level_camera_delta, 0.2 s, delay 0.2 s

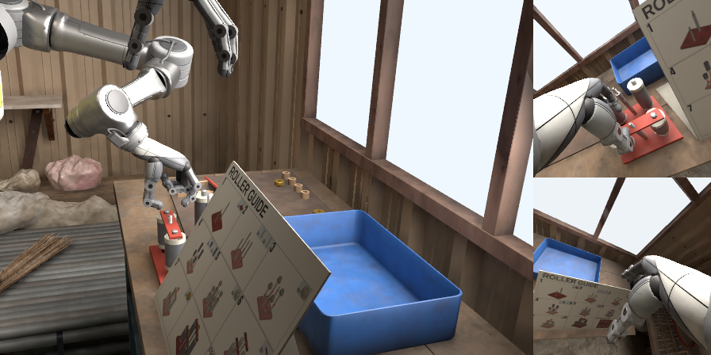R -110 99 717, 0 100 0, 100 0 -8, 104, tips 9 -10 133, 25 112 135, 7 113 135, -11 113 131. L -175 431 1024, 6 100 -6, -93 3 -36, 20, tips 16 -25 122, 17 -77 123, 7 -47 80, -11 -43 71. Base. Camera 569, 1 33 94, 100 -4 0

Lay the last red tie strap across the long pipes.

R500500501500500500500 L509485587501497502501t500500500i500500500m500500500r500500500 B500500500
